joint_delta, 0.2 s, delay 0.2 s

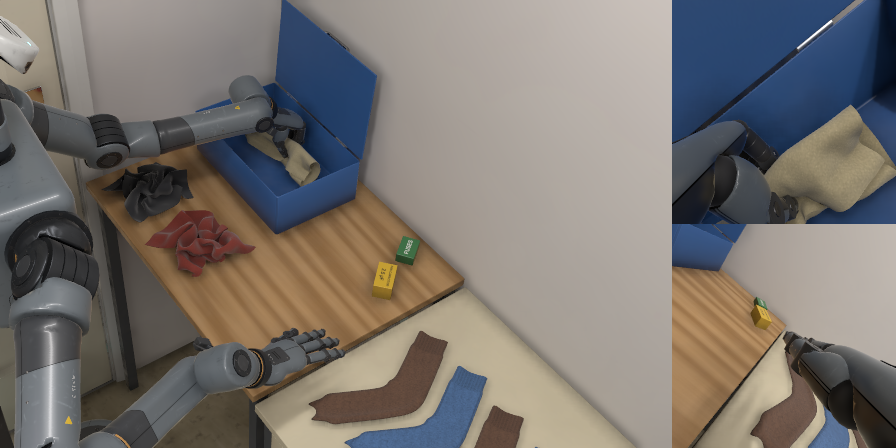R joints -46 66 -3 137 5 -30 52, 392 -327 892, 21 2 -98, 97 13 21, 29, tips 58 103 74, 34 144 95, 6 153 102, -22 144 97. L joints 43 13 -5 48 10 -53 13, 751 272 833, 0 -2 -100, -100 -7 0, 0, tips 17 -39 122, 24 -54 124, 6 -53 123, -14 -60 120. Torso joints 695. Base. Camera -135 -1134 2242, 43 57 -70, 84 -54 7

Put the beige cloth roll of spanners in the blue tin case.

R501501500500501499500500t501500500i500500500r500500500 L499499499494500506500537t500523502i502477501m500479501r499487501 B500500500
